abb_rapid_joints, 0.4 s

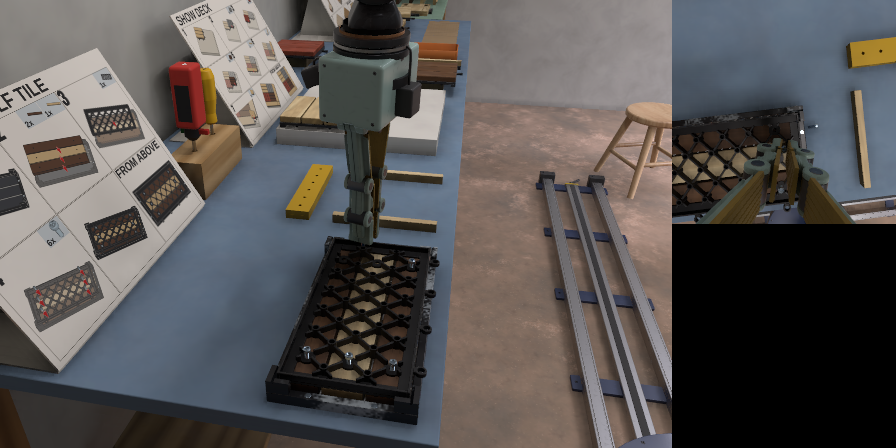R joints -7 47 121 -5 11 27, 676 70 42, 2 -2 -100, -26 -97 1, 8. Torso joints 228. Camera 563 777 452, 18 -85 -50, -98 -21 -1
MoveAbsJ [-6.6,46.9,121.5,-5.1,10.8,26.6], vmax, fine, tool0;
g_MoveTo 7.6;
Set_torso [228.0];

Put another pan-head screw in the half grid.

MoveAbsJ [-7.2,47.3,121.6,0.2,10.7,22.0], vmax, fine, tool0;
g_MoveTo 0.0;
